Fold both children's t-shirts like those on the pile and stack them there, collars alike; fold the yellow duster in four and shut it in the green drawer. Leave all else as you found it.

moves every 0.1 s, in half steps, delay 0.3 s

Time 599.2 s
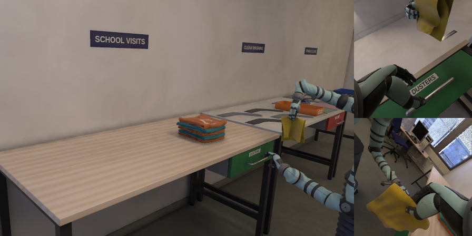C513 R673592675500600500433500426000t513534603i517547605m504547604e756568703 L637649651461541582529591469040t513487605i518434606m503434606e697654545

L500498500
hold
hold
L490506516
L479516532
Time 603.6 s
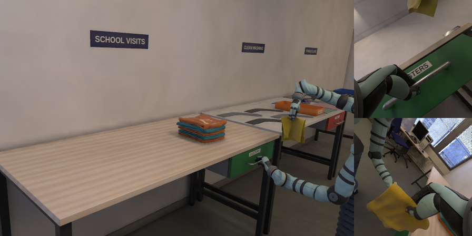C513 R673592675500600500433500426000t513534603i517547605m504547604e757568703 L627657666459539583529591472000t513464603i517456606m504463602e692652564

L516496484
L518496482
L516494482
L514496484
L510496488
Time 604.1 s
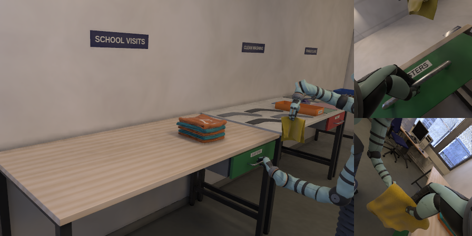C513 R674592675500600500433500426000t513534603i517547605m504547604e757568703 L629657664459539583530591472000t514464603i518456606m504465601e694652562

L506496492
hold
hold
hold
L516496482
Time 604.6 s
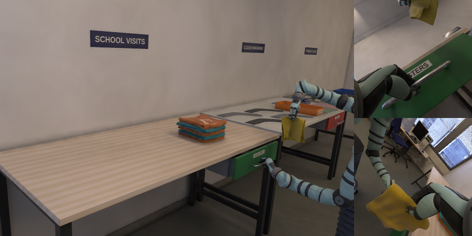C513 R674592675500600500433500426000t513534603i517547605m504547604e757568703 L631657661459539583530591472000t514464603i518457606m504466601e697653559

L531496469
L535494463
L533494463
L533496465
L533496465
L533494463t503471482i496527484
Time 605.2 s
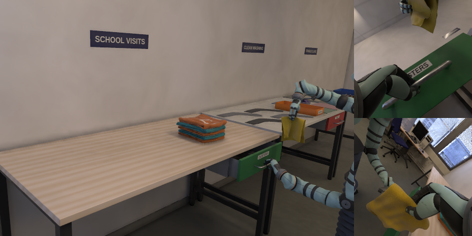C513 R674592675500600500433500426000t513534603i517547605m504547604e757568703 L638657655459539582530591472000t514464603i518457606m504466601e703654552

L533494463
L533494463500502502500
L533496463
L533496463
L531494463
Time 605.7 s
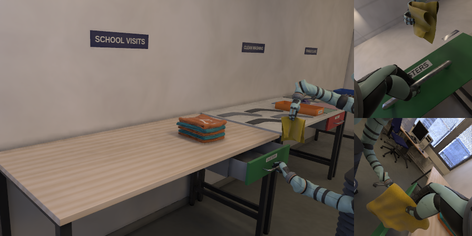C513 R674592675500600500433500426000t513534603i517547605m504547604e757568703 L647657646459539582529591471000t514464603i518458605m504466601e712654542

L531494463
L531496461
L531496461
L529494463
L519494474
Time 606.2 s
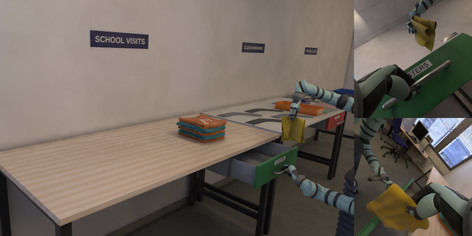C513 R674592675500600500433500426000t513534603i517547605m504547604e757568703 L657657637459539583529591471000t514464603i518458605m504466601e720652534

hold
hold
hold
hold
L504494486
L512494480
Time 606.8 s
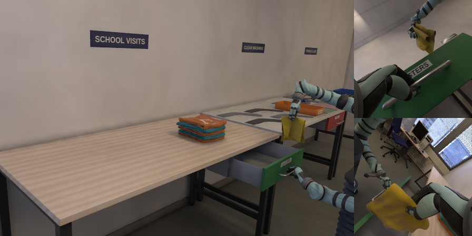C513 R674592675499600500433500426000t513534603i517547605m504547604e756568703 L661657633459539583529591471000t514464603i518458605m504466600e725650530

L514494476e514492486
L514494478e514492486
L514494478e510494484
L514494478e510494484
L516494478
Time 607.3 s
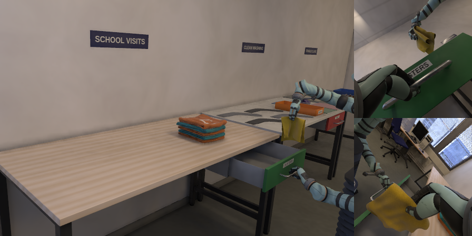C513 R674592675499600500433500426000t513534603i517547605m504547604e757568703 L664657630459539582529591471000t514464603i518458605m504466600e728649527

L516494478498502500500
L514494478
L514494480
L508494484
hold
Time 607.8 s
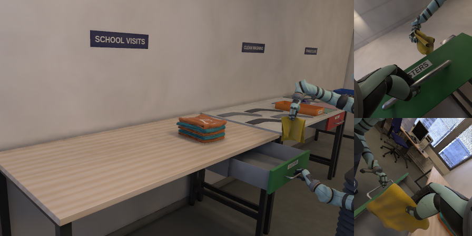C513 R674592675499600500433500426000t513534603i517547605m504547604e756568703 L669657625459540582529591470000t514464603i518458605m504466600e732646523

hold
Lt502471482
R500500498
R496520510
R492542522
R489552528
R489552528
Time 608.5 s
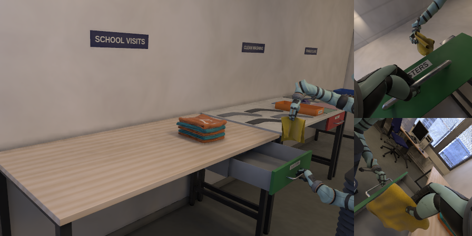C513 R673593675499600500433500426000t513534603i517547605m504547604e756570703 L670657624459540582529591470000t514464603i518458605m504467600e734645522

R496552518502502498500
R502554508504502496500
R502554504504500498500
R502552504504500498500
R504552504504500496500
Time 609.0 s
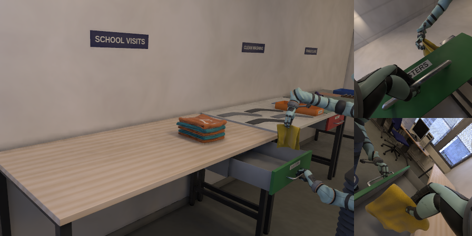C513 R671608683501600500433501426000t513534603i517547605m504547604e756578703 L670657624459540582529591470000t514464603i518458605m504467600e734645522

R502548504504500498500
R500528500
hold
Lt501471483
hold
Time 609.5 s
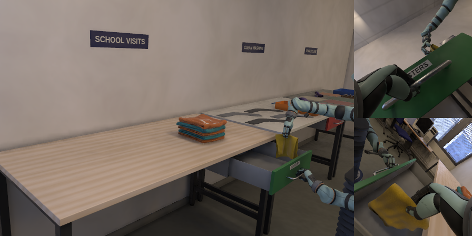C513 R672623685503600503433504426000t513534603i517547605m504547604e756586702 L670657624459540582529591470000t514464603i518458605m504467600e734645522

hold
hold
hold
R498496496
hold
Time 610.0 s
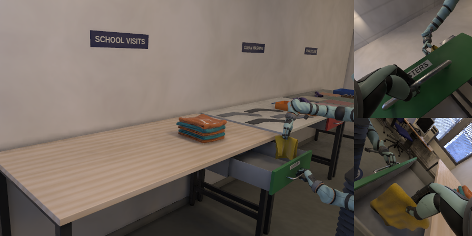C513 R672624685503600503433505426000t513534603i517547605m504547604e756586702 L670657624459540582529591470000t514464603i518458605m504467600e734645522

hold
hold
hold
hold
hold
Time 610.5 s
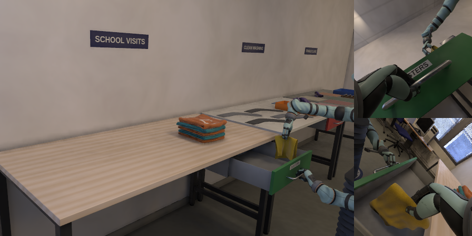C513 R671624685503600503433505426000t513534603i517547605m504547604e756586702 L670657624459540582529591470000t514464603i518458605m504467600e734645522

hold
hold
hold
hold
hold
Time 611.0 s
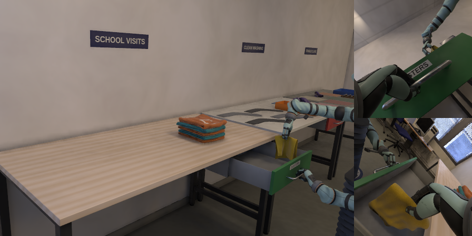C513 R672624685503600503433505426000t513534603i517547605m504547604e756586702 L670657624459540582529591470000t514464603i518458605m504467600e734645522

hold
hold
hold
hold
R500508494504500496500
